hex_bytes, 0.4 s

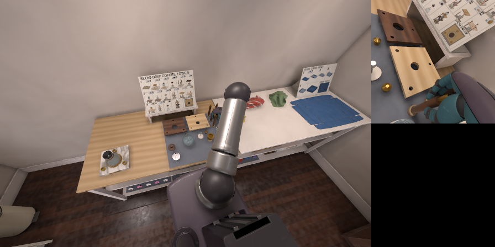R 247 801 649, 0 100 0, -78 0 63, 12, tips 15 32 124, 24 59 125, 6 59 126, -10 41 63, -21 40 57. Base. Camera 920, 0 80 60, 100 0 0

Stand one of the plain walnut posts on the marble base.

801802656800800800FFF800800800800800800800800800800800800800800800800800800
